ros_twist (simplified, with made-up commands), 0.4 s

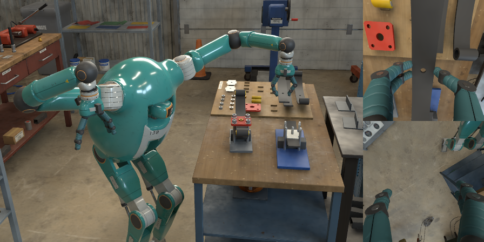R 270 -459 232, 0 0 -100, 0 100 0, 126, tips 0 -75 146, 12 74 147, -12 74 147. L 469 521 133, -2 1 -100, 86 51 -2, 39, tips 0 28 145, 12 -28 146, -12 -28 146. Base. Camera 1372 -1275 886, -60 69 -41, 77 64 -4

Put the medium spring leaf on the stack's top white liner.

right_twist: {linear: {x: 0.000, y: 0.000, z: 0.000}, angular: {x: 0.00, y: 0.00, z: 0.00}}
right_gripper: {position: 0.126}
right_thumb: {thumb_x: 0.000, thumb_y: 0.000, thumb_z: 0.000}
right_index: {index_x: 0.000, index_y: 0.000, index_z: 0.000}
right_middle: {middle_x: 0.000, middle_y: 0.000, middle_z: 0.000}
left_twist: {linear: {x: 0.133, y: -0.184, z: 0.030}, angular: {x: -0.01, y: -0.01, z: 0.00}}
left_gripper: {position: 0.024}
left_thumb: {thumb_x: 0.000, thumb_y: 0.000, thumb_z: 0.000}
left_index: {index_x: 0.000, index_y: 0.000, index_z: 0.000}
left_middle: {middle_x: 0.000, middle_y: 0.000, middle_z: 0.000}
cmd_vel: {linear: {x: 0.000, y: 0.000}, angular: {z: 0.000}}
